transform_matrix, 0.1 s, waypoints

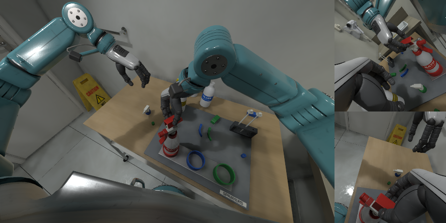R 336 42 1092, -35 -9 -93, 64 70 -31, 20, tips 16 29 124, 20 64 125, 4 63 126. L 454 201 1123, 7 -11 -99, 5 99 -10, 38, tips 16 -21 124, 21 -73 125, 4 -73 125. Base. Camera 128 15 1397, 61 12 -78, 20 -98 0
right matrix: -0.684 0.642 -0.346 0.336 0.706 0.702 -0.091 0.042 0.184 -0.307 -0.934 1.092; gripper: 0.020; thumb: 0.016 0.029 0.124; index: 0.020 0.064 0.125; middle: 0.004 0.063 0.126
left matrix: -0.997 0.046 0.069 0.454 0.039 0.994 -0.106 0.201 -0.074 -0.103 -0.992 1.123; gripper: 0.038; thumb: 0.016 -0.021 0.124; index: 0.021 -0.073 0.125; middle: 0.004 -0.073 0.125
base: 0.000 0.000 0.000

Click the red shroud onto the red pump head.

right matrix: -0.637 0.688 -0.348 0.336 0.740 0.672 -0.024 0.040 0.218 -0.272 -0.937 1.084; gripper: 0.005; thumb: 0.017 0.048 0.118; index: 0.020 0.052 0.122; middle: 0.005 0.056 0.123
left matrix: -0.996 0.054 0.069 0.454 0.047 0.993 -0.107 0.201 -0.074 -0.103 -0.992 1.123; thumb: 0.015 -0.021 0.124; index: 0.021 -0.074 0.125; middle: 0.004 -0.072 0.125
